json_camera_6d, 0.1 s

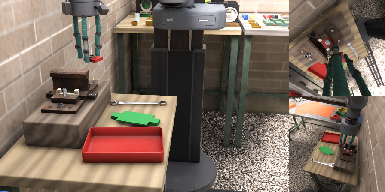R -190 -137 1195, 1 93 37, -3 -37 93, 52. Base. Camera 521, -1 -93 -37
{"arm": {"position": [-0.190, -0.137, 1.195], "rotation": [-1.000, 0.017, -0.021, -0.026, -0.371, 0.928], "gripper": 0.052}, "base": [0.000, 0.000, 0.000]}

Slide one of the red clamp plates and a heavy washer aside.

{"arm": {"position": [-0.178, -0.137, 1.237], "rotation": [-0.895, -0.155, 0.419, 0.446, -0.347, 0.825], "gripper": 0.042}, "base": [0.000, 0.000, 0.000]}
